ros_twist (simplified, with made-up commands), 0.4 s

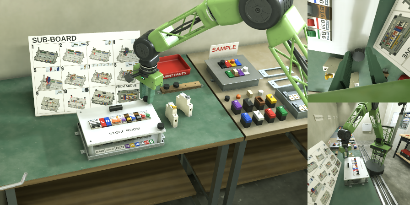R 914 6 79, 1 0 -100, 98 -22 1, 31. Base. Camera 176 1213 1165, 40 -68 -61, -84 -54 5

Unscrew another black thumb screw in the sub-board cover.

twist: {linear: {x: 0.000, y: 0.000, z: 0.000}, angular: {x: 0.00, y: 0.00, z: -1.52}}
gripper: {position: 0.031}
cmd_vel: {linear: {x: 0.000, y: 0.000}, angular: {z: 0.000}}
